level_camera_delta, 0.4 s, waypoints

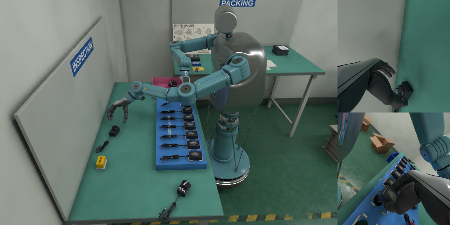R 113 739 1225, -1 100 -1, 5 0 -100, 33, tips 16 23 124, 22 71 125, 5 71 125. L -294 774 1046, -17 82 -55, 96 0 -29, 73, tips 15 -3 125, 21 -91 126, 4 -90 125. Base. Camera 838, 0 57 82, 100 0 0

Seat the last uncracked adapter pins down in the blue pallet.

R499509501500499500485t503528491i499482495m500490497 L496520487500501500489t500492500i500504500m500505500 B500500500
